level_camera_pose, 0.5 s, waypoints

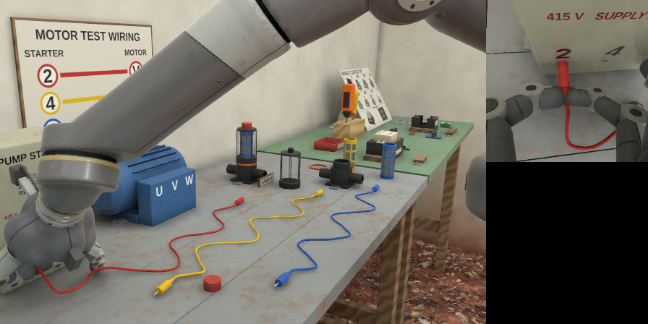R -317 336 628, -48 75 45, 64 -5 77, 0, tips 0 -13 154, 30 94 176, 0 6 157, -30 95 177. Base. Camera 372, 0 25 97, 100 -1 0
R421584407452575545564495577000t500500500i500500500m500500500r500500500 B500500500

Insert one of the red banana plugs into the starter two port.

R422584406453576545564495576000t500518491i500499501m500470479r500499500
